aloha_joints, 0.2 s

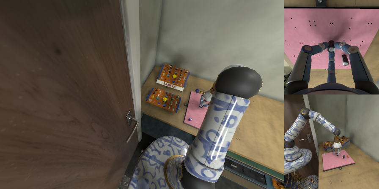R joints -10 38 -24 97 19 50 7, 542 -64 35, -1 0 -100, 87 -50 -1, 19, tips 0 -18 147, 14 8 148, -15 9 148. Torso joints 536. Base. Camera 6 183 677, 53 25 -81, 43 -90 0
[-0.178, 0.657, -0.425, 1.691, 0.335, 0.875, 0.130, 0.13, 0.000, -0.018, 0.147, 0.014, 0.008, 0.148, -0.015, 0.009, 0.148, 0.536, 0.000, 0.000, 0.000]

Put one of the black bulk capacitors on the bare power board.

[-0.178, 0.658, -0.425, 1.691, 0.335, 0.875, 0.130, 0.02, 0.000, -0.011, 0.144, 0.006, 0.003, 0.142, -0.005, 0.003, 0.142, 0.536, 0.000, 0.000, 0.000]
